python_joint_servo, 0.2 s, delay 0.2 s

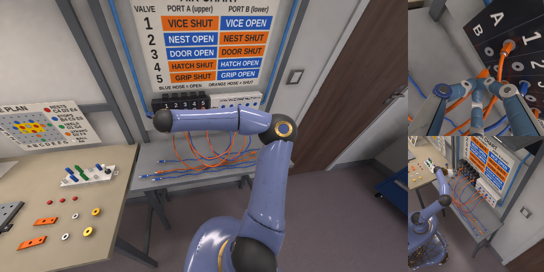R joints -144 -47 -80 109 -96 75 145, 579 193 212, 76 0 -64, 32 -87 38, 1, tips 0 -7 146, 7 5 147, -8 7 147. Torso joints 424. Base. Head -10 41. Camera 23 136 617, 74 -13 -66, -18 -98 0
arm.servo_j([-2.514, -0.816, -1.391, 1.896, -1.673, 1.306, 2.522])
arm.gripper.move(0.001)
arm.move_thumb(0.000, -0.007, 0.146)
arm.move_index(0.007, 0.005, 0.147)
arm.move_middle(-0.008, 0.007, 0.147)
torso.move(0.424)
base.move(0.000, 0.000, 0.000)
head.move(-0.176, 0.717)

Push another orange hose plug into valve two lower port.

arm.servo_j([-2.472, -0.827, -1.382, 1.874, -1.669, 1.296, 2.467])
arm.gripper.move(0.000)
arm.move_thumb(0.000, 0.002, 0.141)
arm.move_index(0.007, 0.004, 0.147)
arm.move_middle(0.006, -0.003, 0.138)
